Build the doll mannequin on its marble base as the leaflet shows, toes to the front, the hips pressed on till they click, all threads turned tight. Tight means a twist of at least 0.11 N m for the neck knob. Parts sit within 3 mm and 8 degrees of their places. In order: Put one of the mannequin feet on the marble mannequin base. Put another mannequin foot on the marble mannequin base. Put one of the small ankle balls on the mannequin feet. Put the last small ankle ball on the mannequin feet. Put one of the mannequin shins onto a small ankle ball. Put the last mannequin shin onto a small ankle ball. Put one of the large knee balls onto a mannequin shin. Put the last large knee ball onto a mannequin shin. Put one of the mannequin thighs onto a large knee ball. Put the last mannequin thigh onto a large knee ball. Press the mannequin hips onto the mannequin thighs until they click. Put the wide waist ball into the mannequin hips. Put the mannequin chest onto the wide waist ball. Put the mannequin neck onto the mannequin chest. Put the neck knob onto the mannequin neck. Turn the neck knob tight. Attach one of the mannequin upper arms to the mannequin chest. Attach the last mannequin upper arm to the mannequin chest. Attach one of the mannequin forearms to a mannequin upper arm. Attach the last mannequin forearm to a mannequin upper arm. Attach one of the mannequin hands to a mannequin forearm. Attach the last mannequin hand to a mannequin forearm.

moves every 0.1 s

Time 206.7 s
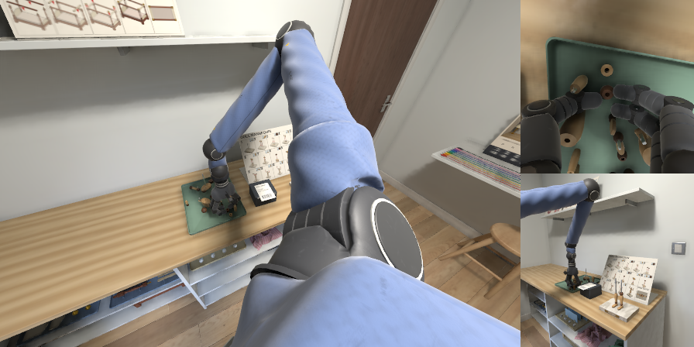C540 R457680390500600500414500448013t500481659i515517661m485516660e525511411 E444540

Ri500501500m500495500
Rm500495500
Ri500500499m500495500
Rm500495500
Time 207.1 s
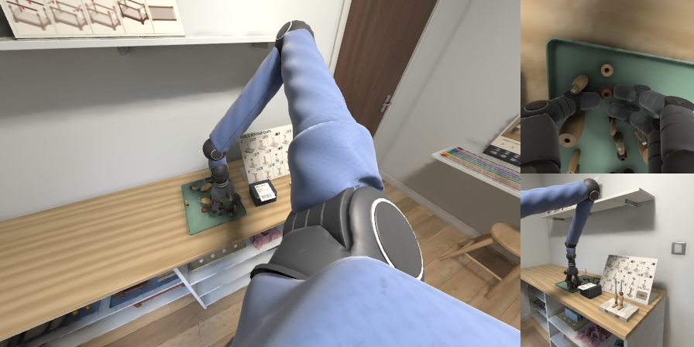C540 R457680390500600500414500448012t500479659i515518660m485510660e525511411 E444540

Rt500503499i500498499m500500499
Rt500505498i500497499m500500499
Rt500506500i500495500m500498500
Rt500501500i500499500m500500501
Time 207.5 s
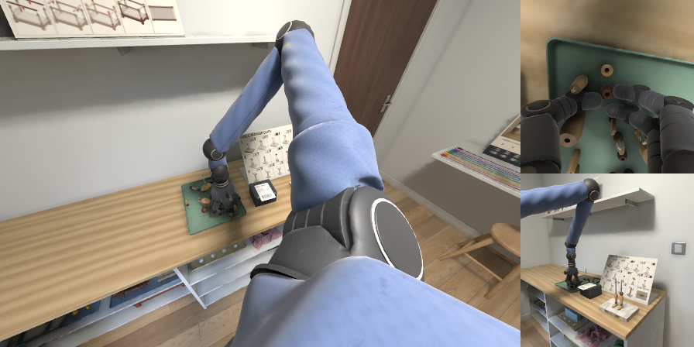C540 R457680390500600500414500448008t500482659i515517661m485508660e525511411 E444540

Rt500502499i500498499m500499500
Rt500503498i500497498m500499499
Rt500504498i500496498m500497499
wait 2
Rt500502499i500498499m500501500
Rt500499500i500499500
